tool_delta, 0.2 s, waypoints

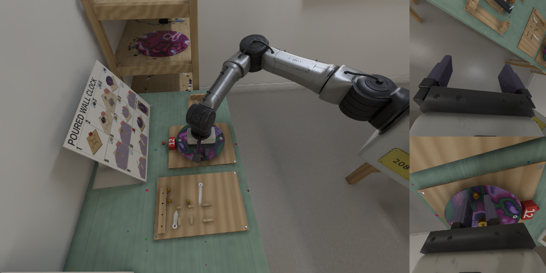R -9 606 411, 0 100 -3, -100 0 -6, 27. L 405 385 -182, -59 81 2, -31 -25 92, 94. Base. Camera 659, 0 79 62, 100 -1 0

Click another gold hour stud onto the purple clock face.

R519507485501501499505 L500500500 B500500500
